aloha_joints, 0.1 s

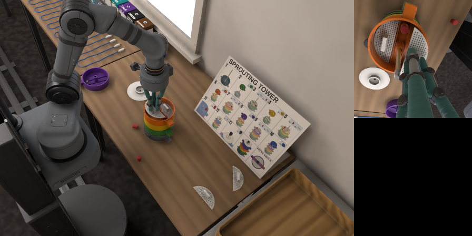R joints -56 87 13 114 -17 63 -17, 411 -25 177, 0 -1 -100, -50 -87 1, 14. Torso joints 712. Base. Camera -21 -618 1092, 41 44 -80, 79 -61 8
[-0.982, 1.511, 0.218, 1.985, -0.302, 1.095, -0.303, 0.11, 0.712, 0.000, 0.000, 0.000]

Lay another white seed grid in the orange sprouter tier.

[-0.979, 1.508, 0.219, 1.981, -0.298, 1.103, -0.301, 0.07, 0.712, 0.000, 0.000, 0.000]
